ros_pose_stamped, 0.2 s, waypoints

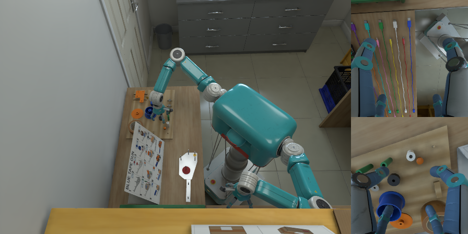R 311 -488 115, -1 1 -100, 96 -26 -1, 88, tips 0 -51 123, 51 0 123, 0 51 123, -51 0 123. L 390 234 305, 0 0 -100, 0 -100 0, 126, tips 0 73 123, 73 0 123, 0 -73 123, -73 0 123. Camera 773 310 1476, -33 -44 -83, -75 66 -5
right_pose: {position: {x: 0.3109, y: -0.4879, z: 0.1147}, orientation: {x: -0.795, y: -0.607, z: 0.001, w: 0.008}}
right_gripper: {position: 0.0878}
right_thumb: {thumb_x: 0.0000, thumb_y: -0.0505, thumb_z: 0.1232}
right_index: {index_x: 0.0507, index_y: 0.0000, index_z: 0.1232}
right_middle: {middle_x: 0.0000, middle_y: 0.0507, middle_z: 0.1233}
right_ring: {ring_x: -0.0512, ring_y: 0.0000, ring_z: 0.1230}
left_pose: {position: {x: 0.3902, y: 0.2338, z: 0.3046}, orientation: {x: 1.000, y: 0.000, z: 0.001, w: 0.002}}
left_gripper: {position: 0.1261}
left_thumb: {thumb_x: 0.0000, thumb_y: 0.0727, thumb_z: 0.1231}
left_index: {index_x: 0.0728, index_y: 0.0000, index_z: 0.1231}
left_middle: {middle_x: 0.0000, middle_y: -0.0728, middle_z: 0.1231}
left_ring: {ring_x: -0.0728, ring_y: 0.0000, ring_z: 0.1231}

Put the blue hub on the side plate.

right_pose: {position: {x: 0.3130, y: -0.5411, z: 0.1105}, orientation: {x: -0.797, y: -0.603, z: 0.003, w: 0.004}}
right_gripper: {position: 0.0880}
right_thumb: {thumb_x: 0.0000, thumb_y: -0.0511, thumb_z: 0.1236}
right_index: {index_x: 0.0504, index_y: 0.0000, index_z: 0.1232}
right_middle: {middle_x: 0.0000, middle_y: 0.0506, middle_z: 0.1233}
left_pose: {position: {x: 0.3904, y: 0.2338, z: 0.3045}, orientation: {x: 1.000, y: -0.001, z: 0.001, w: 0.001}}
